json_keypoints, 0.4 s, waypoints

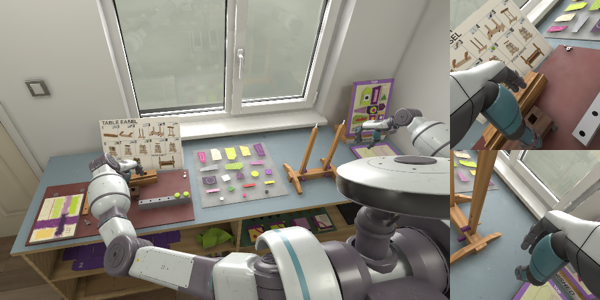R 781 -563 211, 1 -1 -100, 90 43 0, 38, tips 22 29 153, 30 87 154, 6 87 154. L 820 640 98, 0 0 -100, -91 42 -1, 108, tips 22 5 153, 34 -122 155, 9 -125 155. Base. Camera -140 383 1112, 73 -16 -67, -19 -98 2
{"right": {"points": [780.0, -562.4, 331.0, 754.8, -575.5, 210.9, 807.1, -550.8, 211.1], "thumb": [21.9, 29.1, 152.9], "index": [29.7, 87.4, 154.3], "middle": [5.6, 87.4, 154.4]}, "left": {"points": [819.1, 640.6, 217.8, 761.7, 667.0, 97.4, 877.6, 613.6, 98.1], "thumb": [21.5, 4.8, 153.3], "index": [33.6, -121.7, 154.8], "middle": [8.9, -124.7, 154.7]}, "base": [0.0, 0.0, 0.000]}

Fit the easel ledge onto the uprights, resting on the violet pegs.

{"right": {"points": [780.3, -562.7, 330.6, 755.0, -575.8, 210.5, 807.4, -550.9, 210.7], "thumb": [22.2, 29.4, 152.9], "index": [29.7, 87.3, 154.3], "middle": [5.6, 87.4, 154.5]}, "left": {"points": [881.4, 651.9, 240.8, 829.7, 657.7, 120.3, 935.4, 644.8, 121.4], "thumb": [21.6, -5.6, 153.1], "index": [33.6, -110.6, 154.5], "middle": [8.8, -112.4, 154.3]}, "base": [0.0, -0.1, 0.000]}
